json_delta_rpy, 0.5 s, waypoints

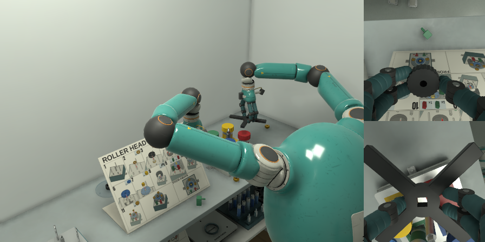R 526 -145 193, -3 -2 -100, -98 17 3, 43, tips 0 -31 145, 12 30 147, -12 30 146. L 379 263 221, 0 0 -100, -7 100 0, 29, tips 0 24 145, 12 -23 146, -12 -22 146. Base. Camera -626 893 979, 76 -45 -46, -52 -85 -4

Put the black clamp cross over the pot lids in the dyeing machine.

{"right": {"position": {"x": 12.6, "y": 95.2, "z": -0.5}, "rotation": {"roll": 0.4, "pitch": 0.3, "yaw": 18.7}, "grip": 0.22, "thumb": {"thumb_x": 0.0, "thumb_y": 13.9, "thumb_z": -3.7}, "index": {"index_x": 0.0, "index_y": -10.4, "index_z": -2.4}, "middle": {"middle_x": 0.0, "middle_y": -10.7, "middle_z": -2.7}}, "left": {"position": {"x": -0.1, "y": -0.1, "z": 0.1}, "grip": 0.11, "thumb": {"thumb_x": 0.0, "thumb_y": -18.5, "thumb_z": -6.3}, "index": {"index_x": 0.0, "index_y": 16.5, "index_z": -5.5}, "middle": {"middle_x": 0.0, "middle_y": 11.2, "middle_z": -3.1}}, "base": {"forward": 0.2, "left": 0.1, "turn_left": 0.0}}
